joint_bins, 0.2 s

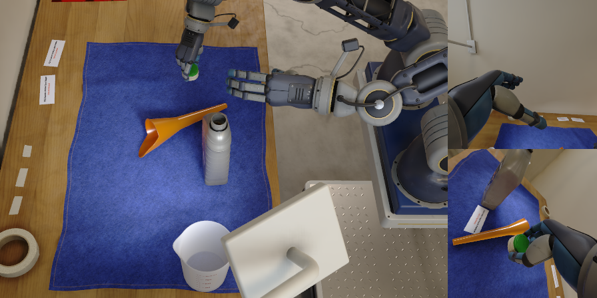R joints -3 54 -34 90 -104 -67 50, 741 -205 141, -1 0 -100, 45 90 0, 20, tips 11 18 104, 11 65 105, 6 38 53, -9 36 47. L joints -4 -14 -20 135 -61 -35 98, 627 128 514, 56 -67 -48, -82 -42 -38, 81, tips 13 11 103, 18 -88 105, 4 -90 105, -11 -90 102. Torso joints 555. Camera 732 769 1250, -5 -55 -83, -100 2 5

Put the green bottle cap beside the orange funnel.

128 130 131 141 151 147 130 18 128 128 128 128 128 128 128 128 128 128 128 128 129 101 124 132 128 145 118 255 128 128 128 128 128 128 128 128 128 128 128 128 128
